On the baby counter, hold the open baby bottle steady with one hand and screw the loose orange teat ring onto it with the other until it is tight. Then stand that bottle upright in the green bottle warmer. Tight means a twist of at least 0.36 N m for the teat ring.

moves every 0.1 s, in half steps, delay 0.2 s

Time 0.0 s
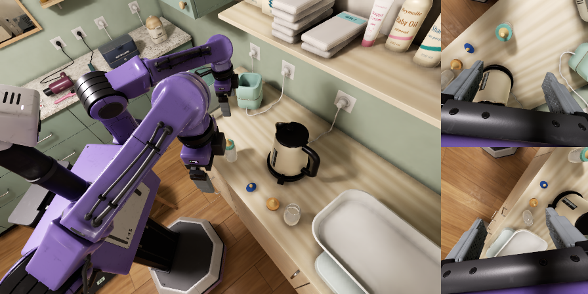C554 R480610314500600500516500599094e425584258 L487643399500600500516500599094e420575349

hold
R512504497500510500500 L506504487
R535514492500526500500 L514512467500502500500
R554522488500540500500 L522520449500504500500e495500496
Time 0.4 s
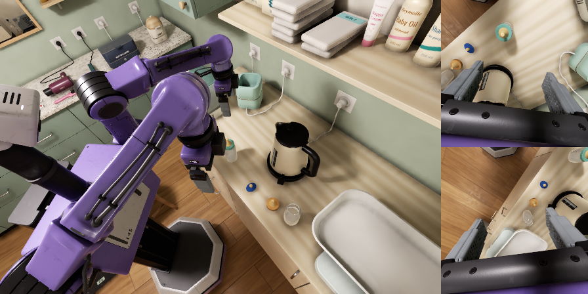C554 R480610314500600500516500599094e425584258 L487643399500600500516500599094e420575349

R566528487500546500500 L529524440e495500496
R566528487503548499500 L531524440500504500500e497498501
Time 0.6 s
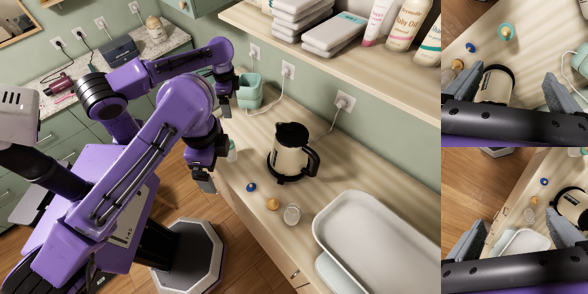C554 R483612314500600500525500597094e425584258 L488644396500600500517500599094e421575349

R563528488504546497500 L528524442e499500502
R561528489505546494500 L525522443500504500500e499496511
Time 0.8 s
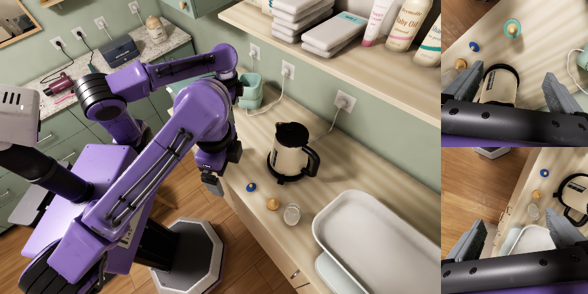C554 R489614312500600500538500592094e428587261 L491646391500600500518500598094e420575348

R561528489508546493500 L522522444500504500500e499496515
R561528489511546490500 L524522445498504499500e504498511
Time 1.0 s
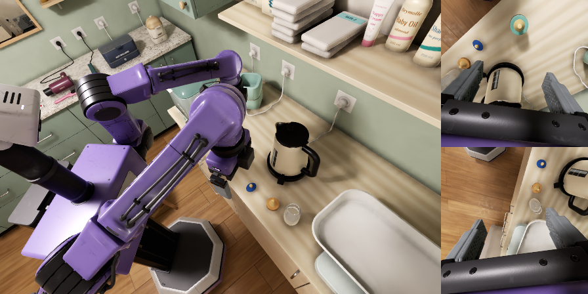C554 R494617312500600501551499586094e431590262 L493648386500600500519500598094e420575348

R561530489514544489500 L523526447e508500506
R560530491515544487500 L525526448498504499500e511500510
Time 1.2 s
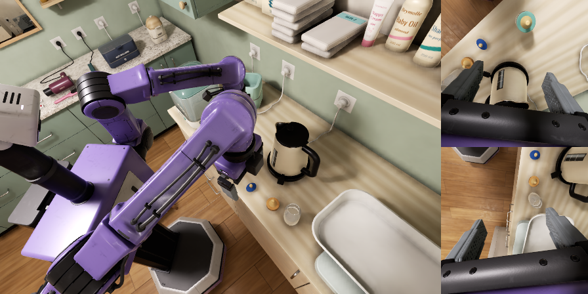C554 R500619311503600504562495578094e433592263 L495650381500600501520499598094e420575349

R558530490517544488500 L524528450500504500500e513498515
R557532492517542488500 L523526451e514498518
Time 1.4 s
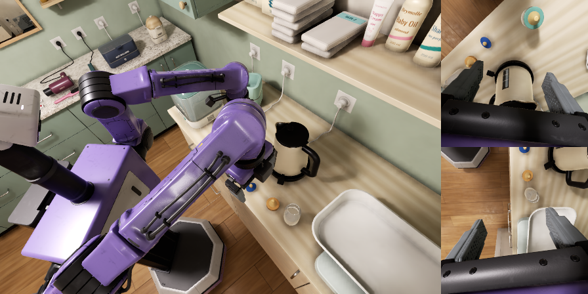C554 R505622310507600507572490569094e435594261 L497652377500600500521500598094e421575350

R555532491519542489500 L522528450500502500500e516502512
R554534493520542490500 L522528450500504500500e518504509
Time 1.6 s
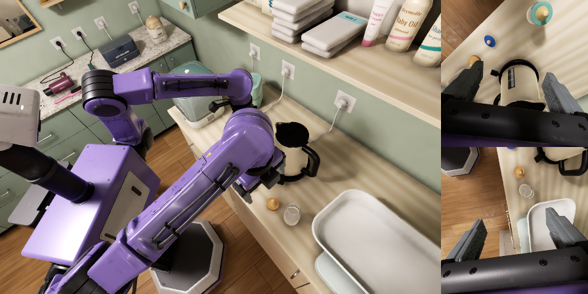C554 R510624309512599511580484558094e437595259 L499655372500600500522500597094e422575351

R554536490522542491500 L522530450e520506510
R554536490524540492500 L522528453500504500500e522506506
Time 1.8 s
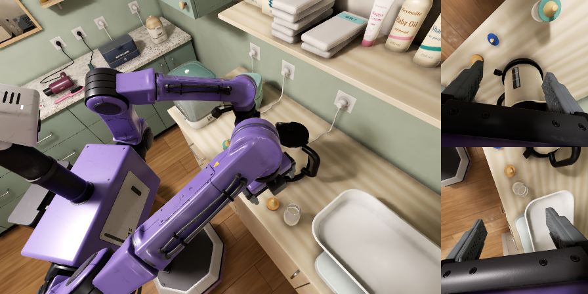C554 R515627308516598514586479547094e438597256 L501657368500600500523500597094e423575352

R552538489524540492500 L522530455
R551538491527540491500 L521532457498504499500
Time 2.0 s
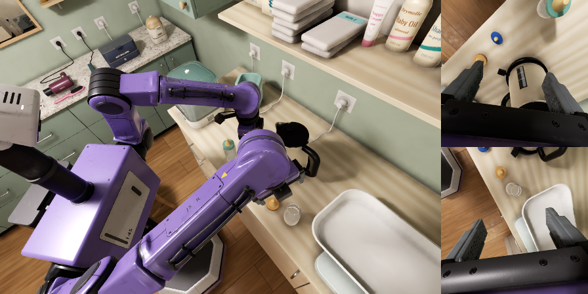C554 R519631307521596518590474534094e440598253 L503660364500600500524500597094e425575352

R548540492528538491500 L519534456e525510503
R546542491528538491500 L519534456498504499500e526510506
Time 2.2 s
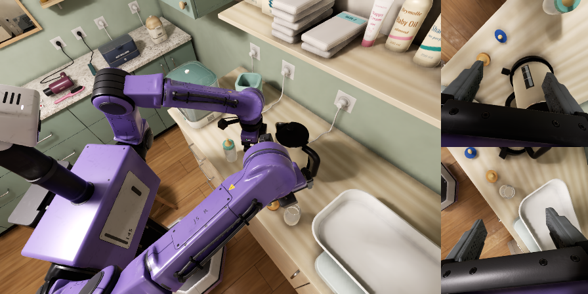C554 R524634307525594522593470521094e441600250 L505662360499600500525500597094e427576353

R543542489529538494500 L518534458e526512501
R540544490529536494500 L520534459500504500500e528516489
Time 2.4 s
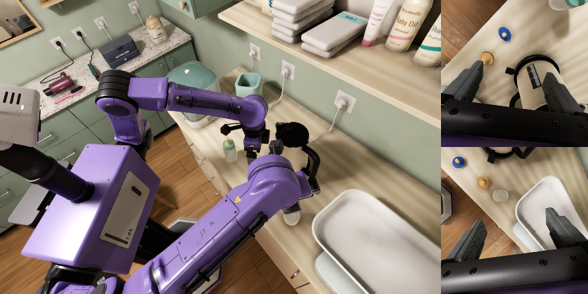C554 R528637306531591527594466507094e442602246 L507665356500600500526500597094e429577352

R540546490531536495500 L520538459e528518491
R537548491533534496500 L518540458e529516499
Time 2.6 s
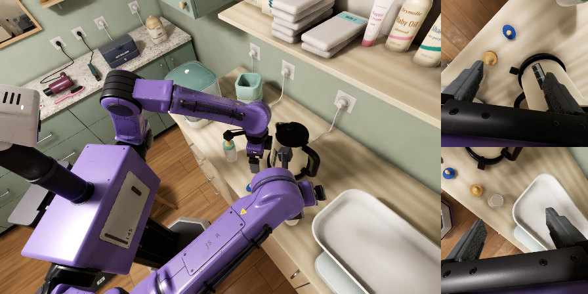C554 R532641305536588531593464494094e443604242 L508668352500600500527500596094e432578353

R533550491535534497500 L517540459501502498500e530516501
R530548492535532497500 L516542461500504500500e529518494
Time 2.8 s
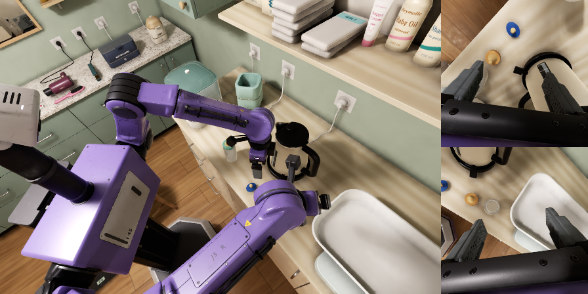C554 R535645304540585535591464481094e444607238 L510672349499600500528500596094e434580351

R527550491535532497500 L517542464
R525552490537530498500 L516546466500504500500
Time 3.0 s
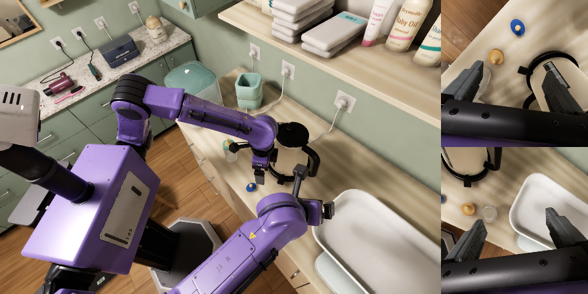C554 R538650304545580539588466468094e445610235 L512675345500600500528500596094e437581352

R522554491539530497500 L516546466e531524499
R518556491539528497500 L514550467498504499500e532524502
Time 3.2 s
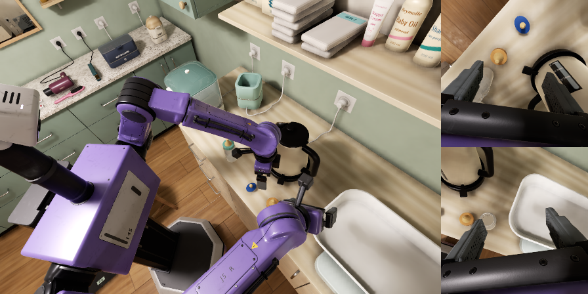C554 R541654303550575543584469456094e445612231 L513679342499600500529500596094e440583351

R513556491540526499500 L515550469e531526499
R511556492540524499500 L512552470498504499500e530530488
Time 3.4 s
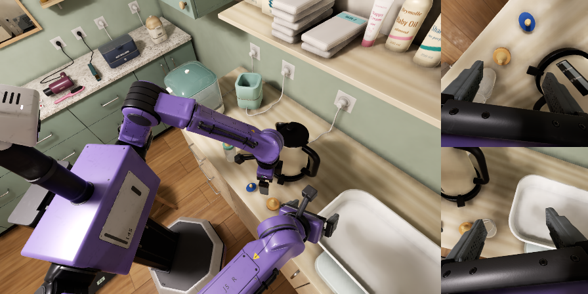C554 R543659302554570547580475445094e446616227 L514683339499600501530500595094e442585350

R508558493542524500500 L513556473e529532485
R504564491541522498500 L511562472e533536491
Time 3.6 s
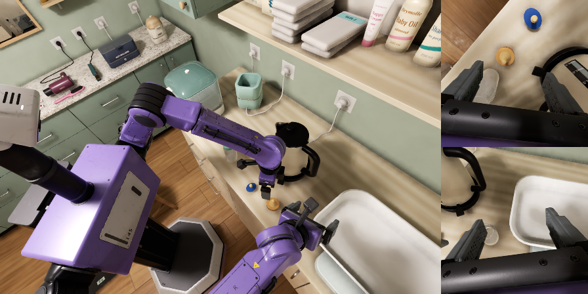C554 R544663301558564550575481437094e446619224 L516688337499600500531500595094e445588350

R501568489541518493500 L513568473501502498500e538538498
R497556492532512493500 L510558478
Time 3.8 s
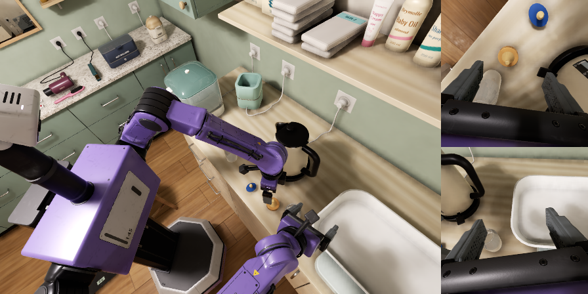C554 R545669301562557554570490430094e445623221 L517693334499600500532500595094e448590349

L505534489
R497510501
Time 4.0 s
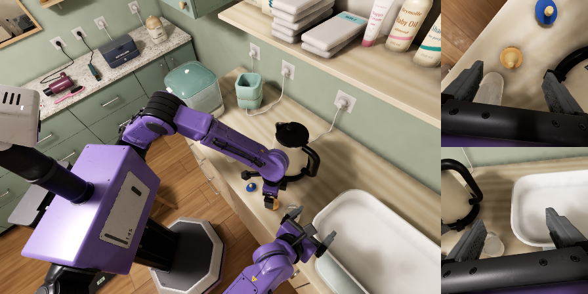C554 R545675299566549556566497425094e445626218 L518699332500600500533500595094e451594348

R497500501
hold
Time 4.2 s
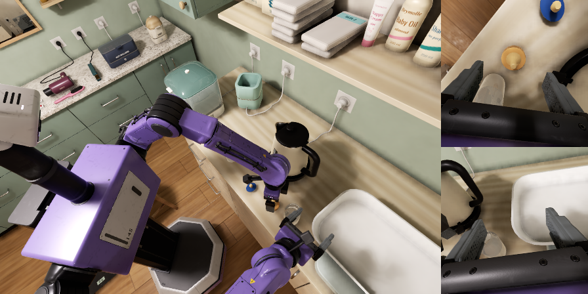C554 R545677299567546558565500424094e445626218 L519701331500600500533500594094e453596348

hold
L501506498500500500476
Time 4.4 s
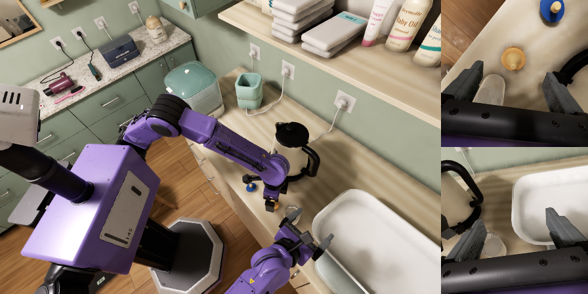C554 R544677299568545558565500424094e445626218 L518701331500600500533500594094e453596348

L501532498
L500562496
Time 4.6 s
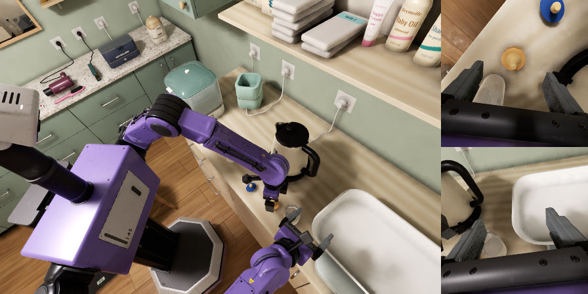C554 R544677299568546558565500424094e445626218 L518701331500600500533500594094e453596348

L499578497
L501576498
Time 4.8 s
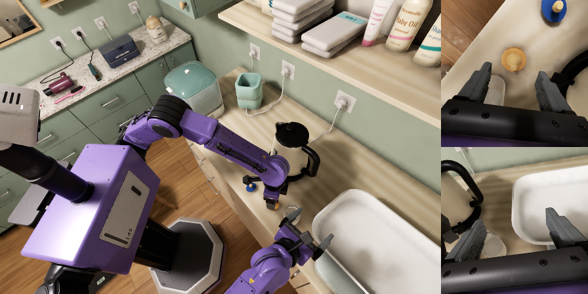C554 R544677299568546558565500424094e445626218 L518704331500600500533500594070e454597348

L502562501
L500548500
